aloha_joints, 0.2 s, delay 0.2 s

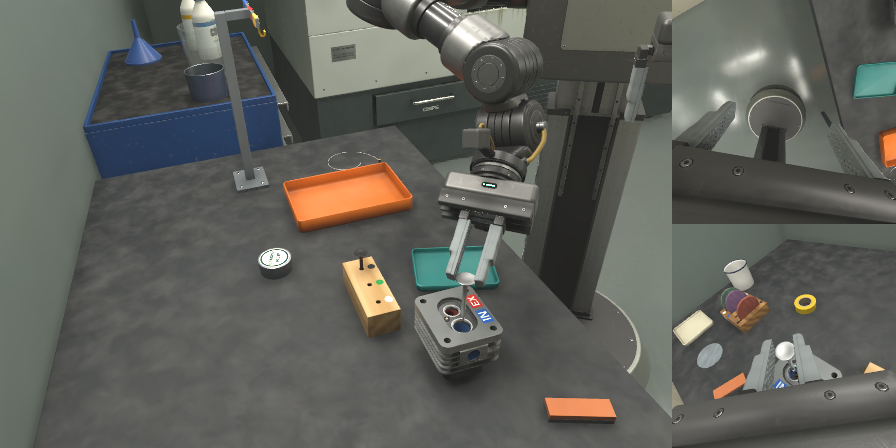R joints 101 21 -116 91 -50 -49 -20, 746 -189 160, 86 -11 -50, -13 -99 -1, 23. L joints 143 -5 -139 97 -30 47 -166, 504 40 274, 0 0 -100, 0 -100 0, 110. Torso joints 738. Camera 1239 -145 566, -76 -32 -56, -34 94 -7
[2.499, -0.089, -2.429, 1.691, -0.520, 0.822, -2.896, 1.00, 1.754, 0.369, -2.016, 1.587, -0.878, -0.852, -0.345, 0.21, 0.738]

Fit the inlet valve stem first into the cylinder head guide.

[2.499, -0.089, -2.429, 1.690, -0.520, 0.822, -2.896, 1.00, 1.742, 0.369, -2.023, 1.584, -0.860, -0.860, -0.352, 0.15, 0.738]
